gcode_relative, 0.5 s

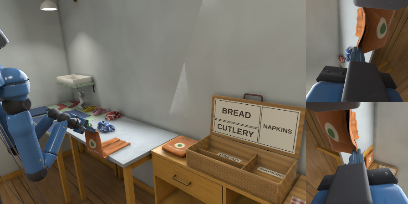R 494 -71 1005, 79 6 -61, 61 5 79, 4. L 495 56 1004, 78 -8 -61, -61 6 -79, 3. Base. Camera -147 -1339 1547, 67 70 -27, 71 -70 -7

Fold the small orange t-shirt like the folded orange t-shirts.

T1 G91 G1 X0.0 Y0.0 Z0.0 A0.0 B0.0 C0.0 S5.4
T2 G91 G1 X0.0 Y0.0 Z0.0 A0.0 B0.0 C0.0 S5.0
M100 (base) 66.0 0.0 0.0
